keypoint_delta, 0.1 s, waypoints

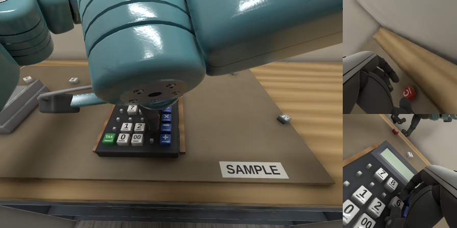R -33 227 197, 0 100 0, -1 0 100, 8, tips 18 30 107, 18 62 109, 7 45 62. L -164 236 480, 0 100 0, 98 0 -18, 21, tips 17 -22 106, 17 -72 108, 6 -43 74. Base. Head 11 47. Camera 1131, 0 73 68, 100 0 0

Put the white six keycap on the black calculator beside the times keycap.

R500500500500500495500500505t499496500i500504500m500500500 L500499499504500501496500503t500500500i500500500m500500499 B500500500 E498498
